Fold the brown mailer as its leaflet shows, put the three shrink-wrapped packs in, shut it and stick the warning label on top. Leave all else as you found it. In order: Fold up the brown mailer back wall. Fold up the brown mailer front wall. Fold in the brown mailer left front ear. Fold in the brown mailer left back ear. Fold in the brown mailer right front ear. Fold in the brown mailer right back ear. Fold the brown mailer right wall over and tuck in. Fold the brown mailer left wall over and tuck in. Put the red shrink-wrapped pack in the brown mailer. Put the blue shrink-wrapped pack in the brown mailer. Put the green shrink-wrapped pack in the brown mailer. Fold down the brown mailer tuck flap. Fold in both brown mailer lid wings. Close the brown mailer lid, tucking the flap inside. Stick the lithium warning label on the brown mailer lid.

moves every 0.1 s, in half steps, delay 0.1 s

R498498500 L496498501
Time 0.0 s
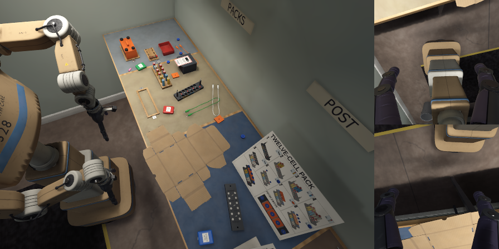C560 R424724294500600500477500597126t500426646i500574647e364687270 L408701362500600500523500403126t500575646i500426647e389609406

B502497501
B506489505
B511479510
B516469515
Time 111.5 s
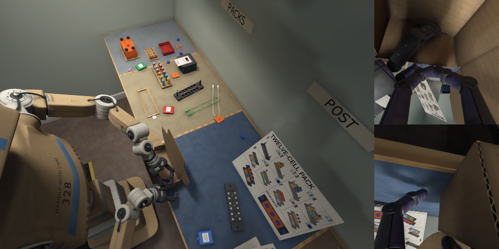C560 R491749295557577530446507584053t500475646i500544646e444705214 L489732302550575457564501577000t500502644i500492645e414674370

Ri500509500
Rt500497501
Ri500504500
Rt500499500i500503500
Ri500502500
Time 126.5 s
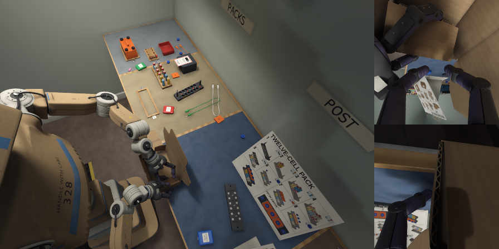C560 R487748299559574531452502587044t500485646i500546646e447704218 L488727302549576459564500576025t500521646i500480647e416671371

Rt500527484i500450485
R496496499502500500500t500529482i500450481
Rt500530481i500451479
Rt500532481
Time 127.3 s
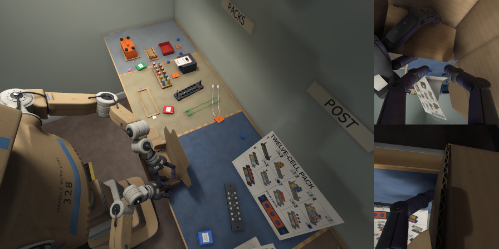C560 R487749299559574531452502588029t500491644i500537646e447704218 L488727302549576459564500576025t500521646i500480647e416671371

hold
hold
hold
hold
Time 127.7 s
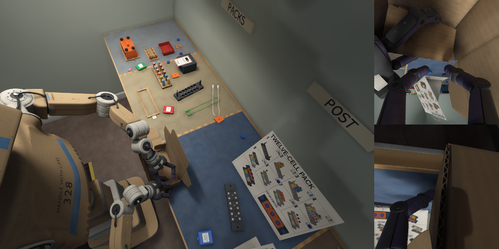C560 R487749299559574531452502587029t500491644i500537646e447704218 L488727302549576459564500576025t500521646i500480647e416671371

hold
hold
hold
hold
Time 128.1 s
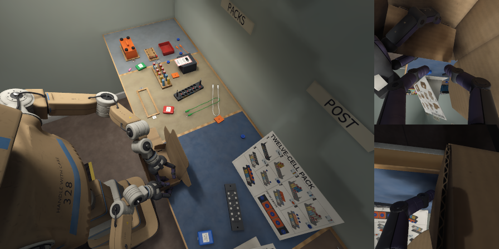C560 R487749299559574531452502587029t500491644i500537646e447704218 L488727302549576459564500576025t500521646i500480647e416671371

hold
hold
Rt500529482
Ri500469492
Ri500478500
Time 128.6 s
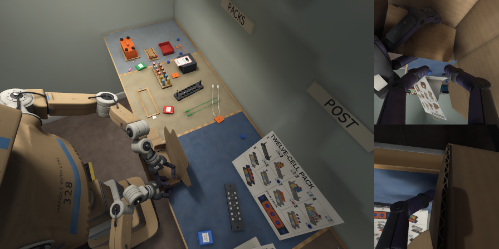C560 R487749299559574531452502587029t500491644i500537646e447704218 L488727302549576459564500576025t500521646i500480647e416671371

hold
Rt500523486
Rt500518488i499471498
hold
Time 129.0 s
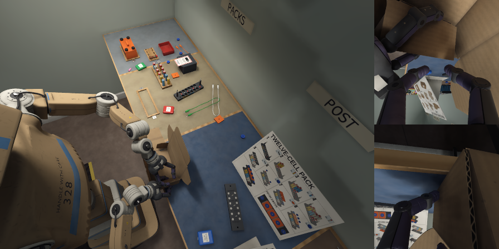C560 R487749299559574531452502588029t500499642i500544649e446704218 L488727302549576459564500576025t500521646i500480647e416671371

Rt500517489i500473499
hold
hold
hold
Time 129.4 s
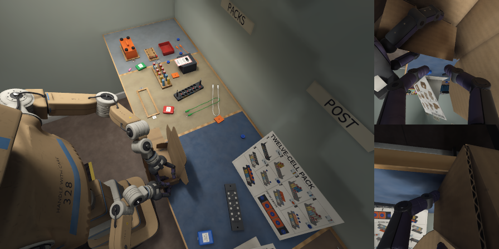C560 R487748299559574532451501587029t500499642i500544650e446704218 L488727302549576459564500576025t500521646i500480647e416671371

Rt500514491i500478499 L487494513500504502500t500505500i500495500
Rt500505497i500492500 L476492528502508501500t500510500i500489500
Rt500499500i500501500 L468492539502512501500
Rt500499500 L467494541502512501500
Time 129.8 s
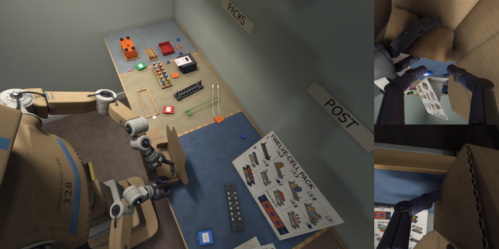C560 R487749299559574532451501587031t500498642i500545650e446704218 L485727306547577457567500574038t500528646i500473647e414670374

R496496501498502500500 L466494545503508503500
R494496501496504501500 L465496550504506507500
R493496504496506499500 L464506556509500510500
R493496504496506499500 L465518558513494513500
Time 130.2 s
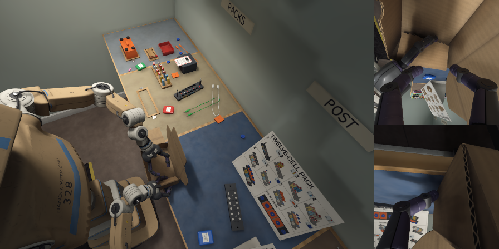C560 R486749299560575529453503588035t500496643i500547650e447704220 L478726316542580457571500570046t500531646i500469647e410669383

R491496504496506501500 L468526555517490519500
R490498502496508501500i500497501 L475532551520486522500
R490498502494508501500t500503498 L484544543523480525500
R493496504494506501500i500496501 L490558533523478525500
